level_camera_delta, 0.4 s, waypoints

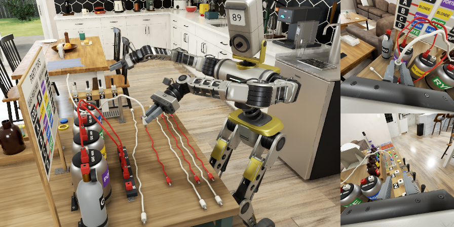R -327 444 1449, -92 37 -10, -11 1 99, 30. L -97 473 903, -71 43 -56, -62 0 78, 16. Base. Camera 1535, -1 45 89, 100 2 0

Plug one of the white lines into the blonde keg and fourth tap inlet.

R500500502 L499500502500500500484 B500500427
